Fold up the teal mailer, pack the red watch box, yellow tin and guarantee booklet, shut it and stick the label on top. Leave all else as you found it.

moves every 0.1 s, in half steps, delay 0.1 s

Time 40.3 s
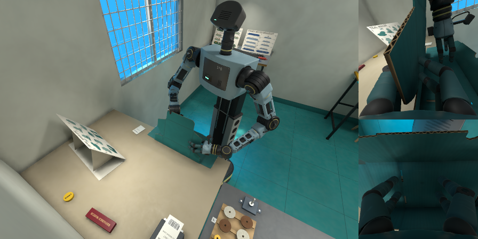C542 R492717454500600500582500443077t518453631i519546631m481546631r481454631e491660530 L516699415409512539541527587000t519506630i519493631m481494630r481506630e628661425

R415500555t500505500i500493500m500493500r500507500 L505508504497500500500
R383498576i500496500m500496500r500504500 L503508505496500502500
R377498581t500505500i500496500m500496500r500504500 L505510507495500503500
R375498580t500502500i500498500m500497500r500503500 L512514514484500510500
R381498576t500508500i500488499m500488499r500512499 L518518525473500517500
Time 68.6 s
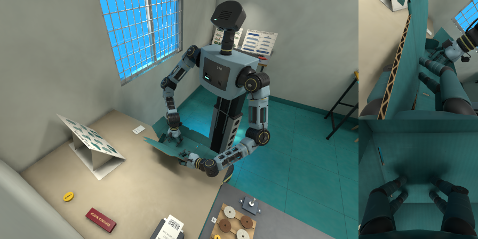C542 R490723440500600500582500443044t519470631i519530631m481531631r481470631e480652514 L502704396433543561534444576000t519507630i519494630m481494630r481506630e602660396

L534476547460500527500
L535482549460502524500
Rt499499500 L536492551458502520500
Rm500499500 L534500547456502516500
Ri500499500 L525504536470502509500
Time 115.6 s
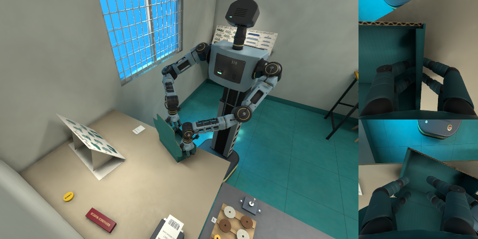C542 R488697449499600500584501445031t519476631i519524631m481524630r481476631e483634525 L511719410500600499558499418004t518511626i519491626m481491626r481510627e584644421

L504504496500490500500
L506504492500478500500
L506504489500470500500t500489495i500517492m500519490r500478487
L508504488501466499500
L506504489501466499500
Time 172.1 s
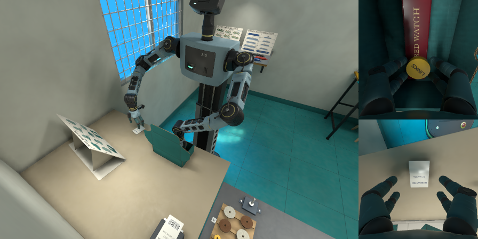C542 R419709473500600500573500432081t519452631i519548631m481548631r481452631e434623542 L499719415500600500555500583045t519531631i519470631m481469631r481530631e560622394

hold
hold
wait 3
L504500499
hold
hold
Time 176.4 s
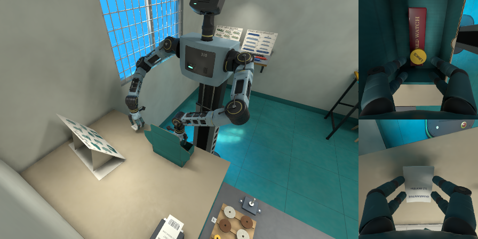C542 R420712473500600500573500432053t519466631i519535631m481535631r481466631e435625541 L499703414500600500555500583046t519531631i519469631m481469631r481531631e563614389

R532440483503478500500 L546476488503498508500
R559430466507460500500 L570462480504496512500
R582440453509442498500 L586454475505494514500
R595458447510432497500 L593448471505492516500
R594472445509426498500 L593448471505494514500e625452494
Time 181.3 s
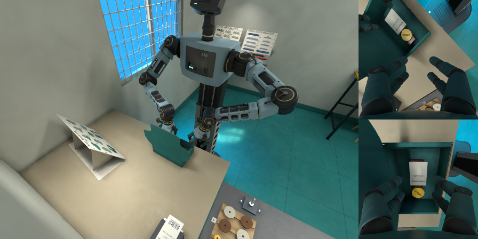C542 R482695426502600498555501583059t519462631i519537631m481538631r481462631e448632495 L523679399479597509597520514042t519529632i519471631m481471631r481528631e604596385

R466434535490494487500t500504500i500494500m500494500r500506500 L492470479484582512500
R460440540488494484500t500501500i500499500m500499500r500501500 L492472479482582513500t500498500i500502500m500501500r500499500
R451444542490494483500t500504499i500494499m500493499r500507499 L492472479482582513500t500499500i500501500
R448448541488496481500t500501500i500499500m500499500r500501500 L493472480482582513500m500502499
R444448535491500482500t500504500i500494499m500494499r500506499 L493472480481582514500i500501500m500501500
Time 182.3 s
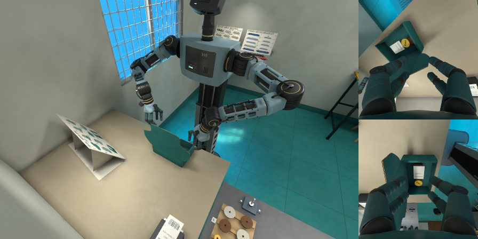C542 R461670438524596484555500584043t519470631i519529631m481528631r481472631e430621520 L519666389472595515535525410038t519527631i519473631m481473631r481528631e607590385

R435456486495506494500t500503500i500495499m500495499r500505499 L493474480478580517500t500496499i500506499m500505499r500495499
R437462480494506495500t500503500i500499500m500499500r500501500 L491478482479580518500t500501500i500498500m500499500r500501500
R441478472492504493500i500495499m500495499r500505499 L488486481477580520500i500498500
R450498467491504494500t500502501i500500501m500500501r500500501 L485496484477576520500t500501500i500498500r500501500
R472524469t500503500i500496500m500496500r500504500 L480520490479566516500t500499500
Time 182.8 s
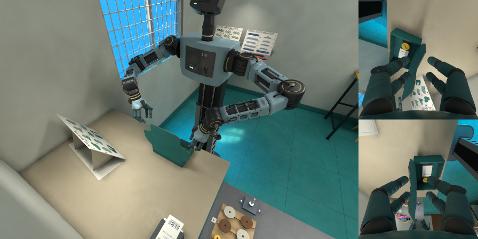C542 R447662433529593479558501581034t519474631i519524630m481524630r481476630e428617522 L517662384469593518473509404035t519526631i519475631m481475631r481525631e607589385

R492536476t499500500i500501501m500501501r500499501 L476538498482552513500t500499500
R503530488t500501500 L482536503489532508500e473508490
Rt500499500
Ri500501500 L498502504498504501500
Rm500501500
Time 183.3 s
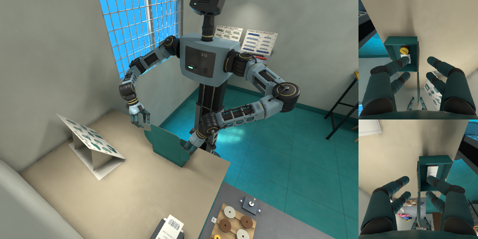C542 R445667429529593476559502581034t518475631i519524631m481524631r481476631e429619519 L513668383468593519446498416034t519525631i519475631m481475631r481525631e603591384

hold
R501504502t500501500 L501502502
R505516496502500499500 L496516505t500496499i500506499m500505499r500495499
R511532494i500499500m500499500r500501500 L493532510502498499500t500497500i500503500m500503500r500497500
R514540492t500504499i500493498m500493498r500507498 L488540514t500495499i500507499m500507499r500493499
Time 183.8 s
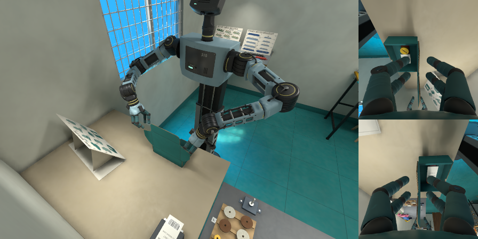C542 R445669428529593477559502581034t518475631i519525631m481525631r481476631e429619518 L512669384468593519446498416030t519523631i519477630m481477630r481523630e602591384

R516540491t500504500i500495500m500495500r500504500 L487540512t500498501i500502501m500502501r500498501
R514538492500500500500t500505499i500493498m500492498r500508498 L487540512t500496499i500506499m500506499r500494499
R515538494t500503501i500497501m500497501r500502501 L487538510t500498501i500502501m500502501r500498501
R515540494t500503499i500496499m500496499r500504499 L487538510t500496499i500506499m500506499r500494499
R514538492t500507498i500489497m500489497r500511497 L487536510t500497501i500503501m500502501r500498501
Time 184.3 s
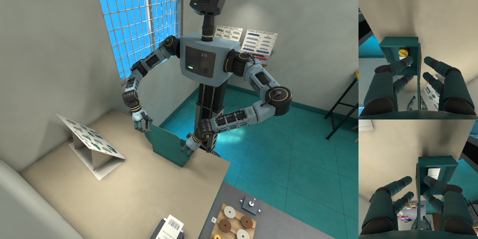C542 R448678426530593477559501581021t518481631i519518630m481518631r481482631e432623516 L509678386468593519446499416020t519518631i519483631m481482630r481518630e597595383

R509526496t500504501i500497501m500496501r500504501 L492526509t500496501i500504501m500503501r500497501
Rt500502501i500498501r500502501 Lt500496501i500503501m500503501r500497501
Rt500502501i500499502m500499502r500501502 Lt500495500i500505500m500504500r500496500
Rt500505500i500497501m500496501r500503501 Lt500494500i500506500m500505500r500495500
Ri500496500m500495500r500504500 Lt500494500i500506500m500505500r500495500
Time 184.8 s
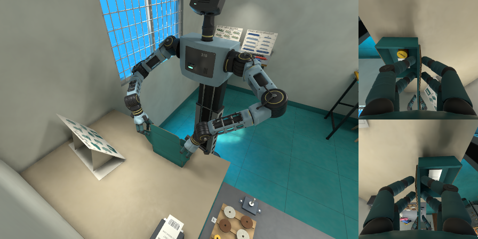C542 R449683425530593477559501581010t518486631i519512631m481512631r481488631e433625514 L508683387468593519446499416007t519512631i519489631m481488631r481513631e594597382

Rt500505500i500495500m500494500r500505500 Lt500494500i500505500m500505500r500495500
Rt500505500i500495500m500494500r500505500 Lt500499500i500505500m500505500r500495500
Rt501500500i500495500m500499499r500505500 Lt500497499i500503499m500501500r500498500
Rt500503498i500495497m500493496r500506497 Lt500491496i500512494m500510495r500490495
Rt500510495i500486492m500483491r500515491 Lt500485492i500520488m500519489r500481489
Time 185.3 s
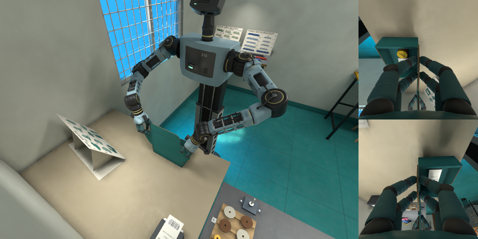C542 R449683425530593477559501581001t519490631i519507632m481509632r481492632e433625514 L508682387468593519446499416000t519508632i519492632m481492632r481509632e594597382

Rt500516492i500479487m500475486r500523486 Lt500482490i500526484m500524486r500476485
R502498503500502500500t500516492i500478487m500474485r500524485 L502498503500496500500
R508498511496520501500 L507498512497478502500
R516500521492540503500 L512500523494458505500r500478487
R522502529488556504500 L517502532492444509500
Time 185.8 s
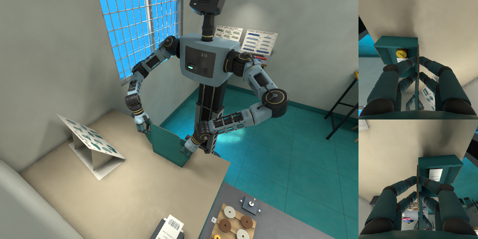C542 R450683426528593474564502577000t519493630i519506630m481507631r481494631e433625515 L508683387466593516453498412000t519507631i519494631m481493631r481507630e595597382

R526502531488562504500 L518502537493438510500
R528502527487564502500 L513502538492436513500
R527504522486564501500 L509504536495436514500
R527504520484564499500 L505506534494436515500
R528506517483564498500 L505506534495434516500
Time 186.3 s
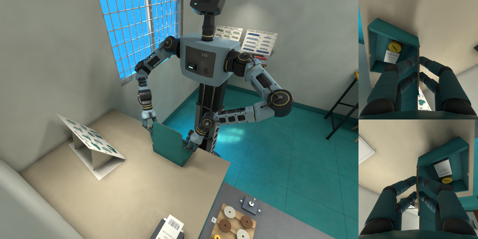C542 R455684431508590457592510539000t519492630i519506630m481507631r481494630e435628529 L511683394457590492498490401000t519507631i519494631m481493630r481507630e602600385

R529506516483564498500 L502506533495434516500e489542508
R530508513483564498500 L500508533496434518500
R530508510482564496500 L497508532497436520500
R529508508479562496500 L494508532498436521500
R529508506478562494500 L493508530497436522500
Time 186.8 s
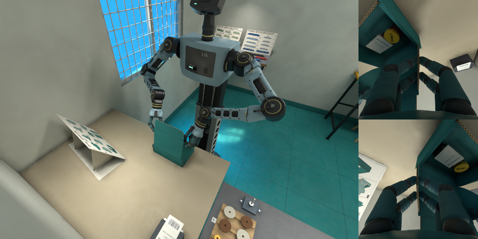C542 R460685434486584447599510490000t519493630i519506630m481507631r481494631e443635535 L512685400457584467547490412000t519507631i519494631m481494630r481507630e600609387

R531508504480562493500 L492510529497436522500
R530508503478562491500 L490510527498436524500
R528508501478562491500 L489508526500438523500
R527508500478560491500 L488508524501438524500e448558531
R524510499477556492500 L490510523498442524500
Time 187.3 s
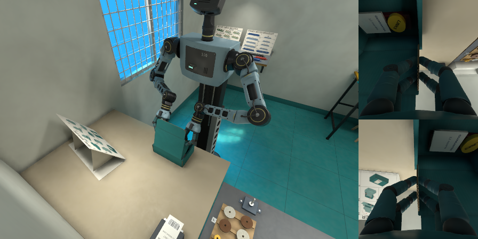C542 R466687434465576446584500445000t519493630i519506630m481507631r481493631e457645536 L510686406464577447583500444000t519507631i519494631m481494630r481507630e592624392

R524518509470542503500 L496520525488458527500
R524528519462524513500 L507530530473476528500
R523536528460508523500 L517538532463492528500
R521542532459498528500 L520542530456502525500
R517544530462490533500 L522546526454510519500
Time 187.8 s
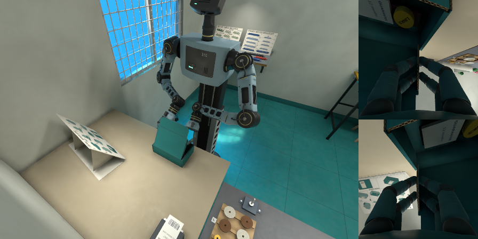C542 R470691437447559439569487429000t519493630i519506630m481507631r481494631e469649540 L511691411464559428592513464000t519507631i519494631m481494631r481507630e585635401

R513546528465484536500 L521548522452514516500
R509546526470482540500 L520548517451516512500
R507544522474482539500 L518544514453518508500
R506530515483486528500 L513530510468514504500
L506516505
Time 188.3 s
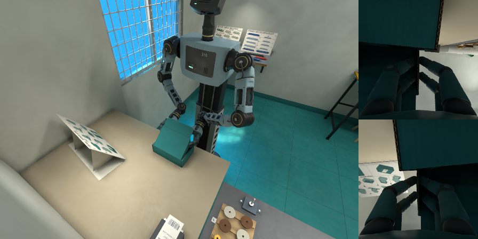C542 R472701442443526422580493440000t519493630i519506630m481506631r481493631e471649544 L515700415450526417587507450000t519507631i519494631m481494630r481507630e582643410

hold
hold
hold
Le513504508
Le533510520
Le550514533
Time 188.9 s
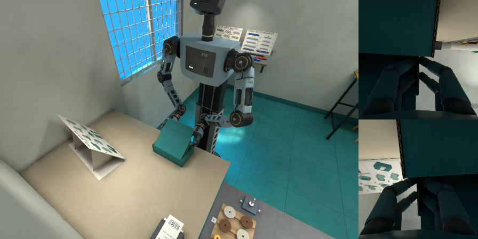C542 R472702443444522420581494442000t519493630i519506630m481506631r481493631e471649543 L515701415448522417585506448000t519507631i519494631m481494630r481507630e582644412

Le557516542
Le558514547
Le548512544
L500498500500500500500
hold
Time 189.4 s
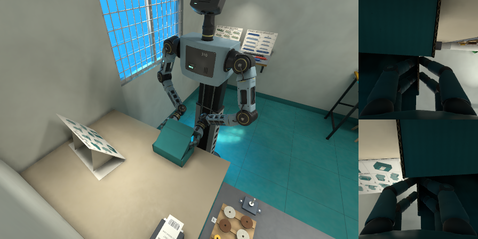C542 R472702443444523420581494442000t519493630i519506630m481506631r481493631e471649543 L515701415449523417586506449000t519507631i519494631m481494630r481507631e593647421

hold
L500500500
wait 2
Rt500507497i500489495m500487494r500513494
Rt500501500i500499500m500499500r500499500
Rt500498500i500502500m500502500r500498500
Rt500496500i500504500m500504500r500496500
Rt500493500i500508500m500509500r500493500
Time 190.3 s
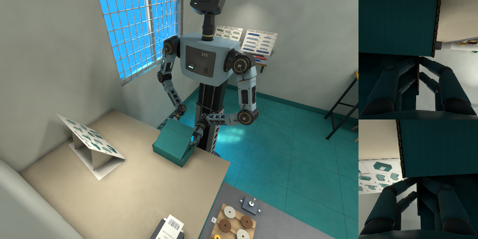C542 R473702443444523420581494442000t519491631i519507631m481507631r481491631e471649543 L515701415449522417586506449000t519507631i519494631m481494630r481507630e595647422

Rt500492500i500508500m500509500r500492500
Rt500493500m500506500r500495500
Rt500498500r500498500
R506496511t500499500i500503500m500503500r500498500
R519492528500500503500t500501500m500502500
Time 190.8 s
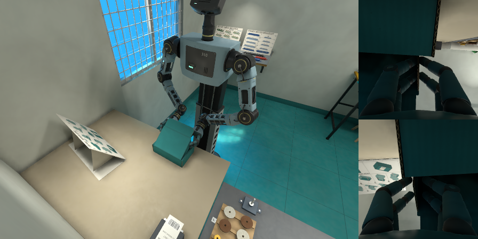C542 R472702443444523420581494442018t519481631i519515631m481516631r481483631e471649543 L515701415449523417586506449000t519507631i519494631m481494630r481507630e595647422

R530488547t500499501i500504501m500503500r500497500
R537484560502498503500t500499501e498488534
R544480569t500497500i500504500m500503500r500497500
R549478576
R559472576500496487500m500502500r500498500
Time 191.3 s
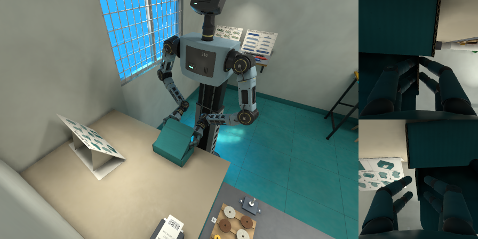C542 R479699453445523420582496442024t519480632i519520631m481520631r481480631e471647549 L515701415449523417586506449000t519507631i519494631m481494630r481507630e595647422

R568460567501494464500
R569454546504492442500t500499500i500501500m500501500r500499500
R560452517507490425500
R554452492509488418500t500499500i500501500m500501500r500499500
R550450477508486414500 Lt500484492i500525484r500477486
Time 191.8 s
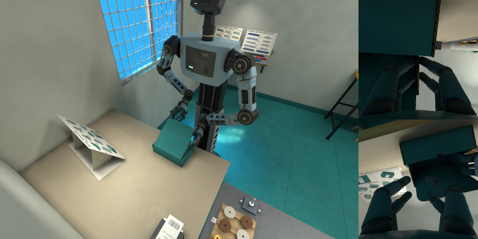C542 R493691465458540419580473446028t519478631i519522631m481522631r481478631e468639561 L515701415449522417586506449000t519507631i519494631m481494630r481507630e595647422

R550448470505486414500t500499500i500501500m500501500r500499500e446472501
R550444470501486414500i500501500
R547446472497490412500t500499500i500501500m500501500r500499500
R542448476494494412500i500501500
R534454479494500412500i500501500m500501500r500499500
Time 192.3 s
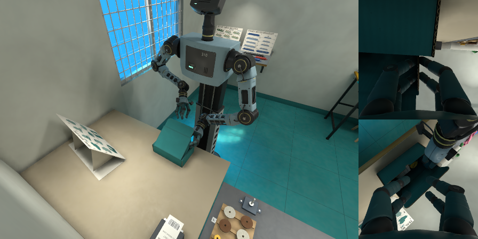C542 R505680459499557418552430451030t519477631i519523631m481523632r481477631e458633562 L515701415449523417586506449000t519507631i519494631m481494630r481507630e595647422

R528458481495504414500
R520466477500506413500
R514474472501506412500
R503492460503506420500t500499500i500501500m500501500r500499500
R488514447503504438500
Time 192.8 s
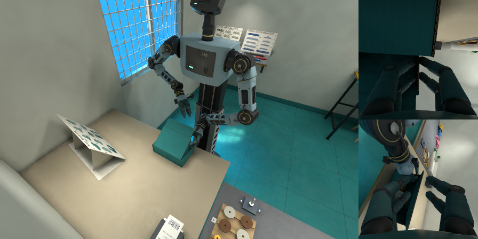C542 R512671454532544416495412452032t519476631i519524631m481524632r481476631e452629562 L515701415449523417586506449000t519507631i519494631m481494630r481507630e595647422

R480522447503502458500
R485516466
hold
hold
hold
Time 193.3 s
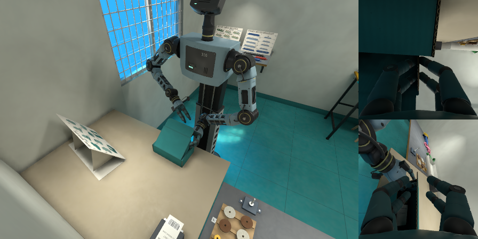C542 R510674446543534416468419451033t519475631i519525631m481525632r481475631e450632555 L515701415449523417586506449000t519507631i519494631m481494630r481507630e595647422

hold
hold
hold
R502500499
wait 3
R494514495498500501500 Lt500478487i500533476m500530479r500470479
R486526488497500502500t500501500i500499500m500498499r500502499 Lt500477486i500534474m500531477r500468477
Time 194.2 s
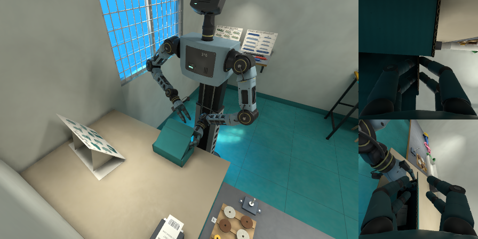C542 R510674446543534416468419451033t519475631i519525631m481525632r481475631e450632555 L515701415449523417586506449000t519507631i519494631m481494630r481507630e595647422

R483530480t500504499i500494499m500492498r500507498 Lm500532477
R483526478t500504500i500496500m500496500r500504500 Li500534474r500468477
R483522478498500501500t500506499i500491498m500491498r500509498
R486520478t500504500i500497500m500498500r500502500
R485520476t500505499i500492498m500492498r500508498
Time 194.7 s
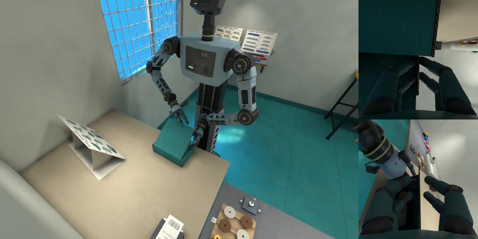C542 R506680441542533416469418452021t519481631i519518630m481517630r481482630e450635552 L515701415449523417586506449000t519506631i519494631m481494630r481507630e595647422

R486518478t500503500i500498501m500498501r500502501
R491512484t500503500i500498501m500498501r500502501
R495506494t500503501i500498502m500498502r500502502
Rt500503501i500497501m500497501r500503501
Rt500504500i500495500m500495500r500504500
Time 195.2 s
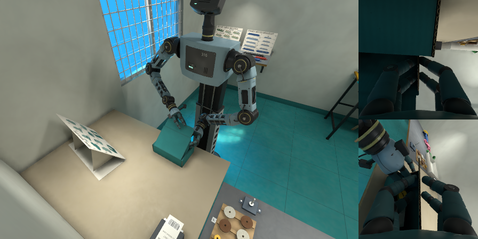C542 R504683437542533416469418452012t519486631i519514631m481513631r481486631e449636548 L515701415449523417586506449000t519506631i519494631m481494630r481507630e595647422

Rt500505500i500494500m500494500r500505500
Rt500505500i500494500m500494500r500505500
Rt500505500i500494500m500499500r500505500
Rt500505500i500495500r500505500 Lt500482491i500528482m500525484r500474484
Rt500508496i500486493m500485493r500513494 Lt500494497i500510495m500509495r500491495
Rt500516490i500473483m500471483r500525484 Lt500501500i500499500m500499500r500501500
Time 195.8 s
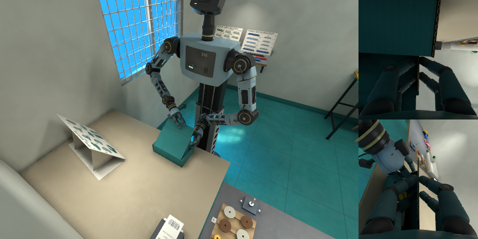C542 R503683438542533416469418452000t519492632i519508632m481510632r481492632e449636548 L515701415449523417586506449000t519507631i519494631m481494630r481507630e595647422

Rt500522485i500464472m500463473r500533475 Lt500503500i500497500m500497500r500503500
Ri500466474m500465474 Lt500504500i500495500m500496500r500505500
Lt500508500i500490500m500491500r500509500
Rt500521487m500466475 Lt500508499i500492500r500507500
Lt500507499i500495500m500495500r500504500
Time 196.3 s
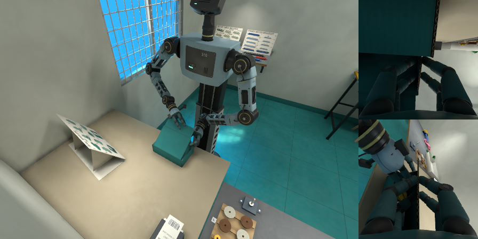C542 R503683437542533415469418452000t519494630i519506631m481507631r481494631e449636548 L515701415449523417586506449009t519513631i519488631m481489631r481513631e595647422

L504498505t500503500i500497500m500496501r500503501
L513494520499502498500i500498500m500498500
L524490539t500501500i500497500m500497500r500503500
L534484555498502497500
R502502503498500501500 L540482567t500502500i500497500m500497500r500503500
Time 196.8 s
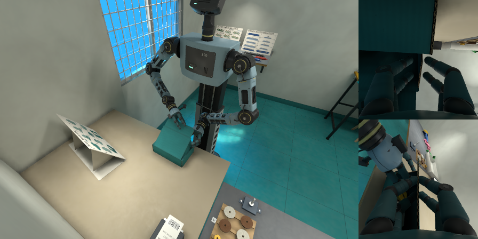C542 R503683437542533415469418452000t519494630i519506631m481507631r481494631e449636548 L517701418448523418585505448022t519519631i519482631m481482631r481518631e596647423

R507518510489500506500 L548480574499502498500
R513534518480500513500 L556480575505500504500
R517548522473500518500 L566488555526496515500
R517554522472500519500 L573496530549490528500
R516558521472500519500e604530525 L568504497565484536500
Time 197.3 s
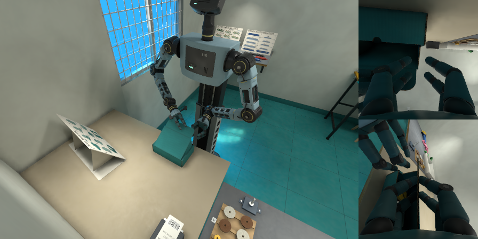C542 R505687440540527413474412461000t519494630i519506631m481507631r481494631e459640552 L528697433448526419585509448026t519521631i519479631m481479631r481521631e603647428

R513554518473500518500 L554510472573480541500
L539512456573476541500
R502512503495500504500 L530512447572474539500e548436441
R499494498 L521510442572470536500e540432440
R498488497506500498500 L513508438574466535500
